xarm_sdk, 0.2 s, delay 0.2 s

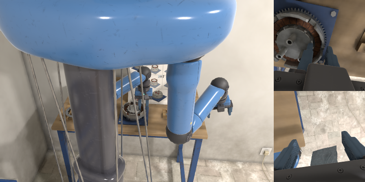R 476 -344 133, 35 -11 -93, 34 -91 23, 94. L 441 61 67, 0 -1 -100, 34 -94 1, 29. Base. Camera -590 -348 920, 76 33 -56, 41 -91 1
right.set_servo_cartesian([475.7, -343.6, 132.6, 165.9, -16.1, 24.5])
right.set_gripper_position(850)
left.set_servo_cartesian([440.6, 61.1, 67.3, 179.5, 0.2, 19.8])
left.set_gripper_position(263)
base.move(0.0, 0.0, 0.0)

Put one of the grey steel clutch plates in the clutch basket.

right.set_servo_cartesian([475.8, -343.8, 132.5, 165.9, -16.1, 24.5])
left.set_servo_cartesian([441.7, 63.7, 99.0, 179.5, -0.3, 20.3])
base.move(0.0, 0.1, 0.0)
